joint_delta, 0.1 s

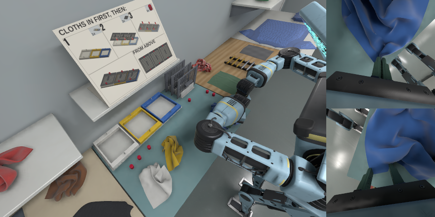R joints 106 40 -102 115 77 -78 -54, 423 -157 17, 0 0 -100, 75 66 -1, 45. L joints 112 15 -103 110 83 -79 31, 386 13 45, 0 2 -100, -90 -43 -1, 2. Torso joints 427. Base. Camera 282 596 821, 50 -42 -76, -71 -69 -9

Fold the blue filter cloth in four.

R497499499498497502500500 L500500500500500500500498 B500500500
